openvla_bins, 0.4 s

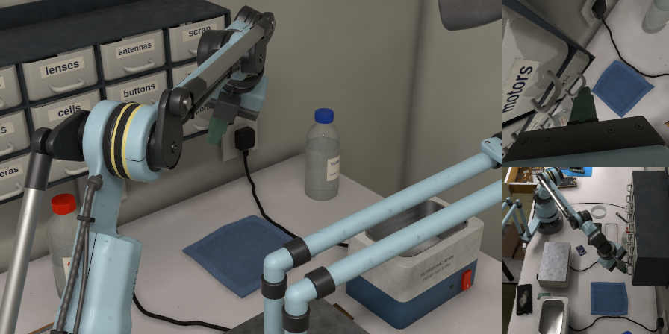R -55 -53 1069, -27 60 75, 95 28 12, 0. Camera 693, -2 -87 -49

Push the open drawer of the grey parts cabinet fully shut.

143 137 111 127 128 128 109
